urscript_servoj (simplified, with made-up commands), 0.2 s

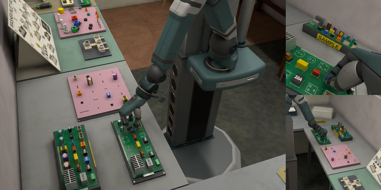R joints 73 21 132 -15 25, 226 -458 33, 28 -5 -96, -5 -100 3, 0, tips 15 38 124, 16 52 126, 6 44 64. Torso joints 541. Base. Camera 975 -664 909, -70 24 -67, 32 95 0
servoj([1.2807, 0.3735, 2.3085, -0.2671, 0.4363])
rq_move(255)
set_thumb([0.015, 0.038, 0.124])
set_index([0.016, 0.052, 0.126])
set_middle([0.006, 0.044, 0.064])
set_torso([0.541])
set_base([0.000, 0.000, 0.0000])

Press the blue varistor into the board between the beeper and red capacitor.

servoj([1.2764, 0.3803, 2.3393, -0.3553, 0.4302])
set_thumb([0.016, 0.049, 0.120])
set_index([0.018, 0.041, 0.122])
set_middle([0.006, 0.044, 0.063])
set_base([0.000, 0.000, 0.0004])
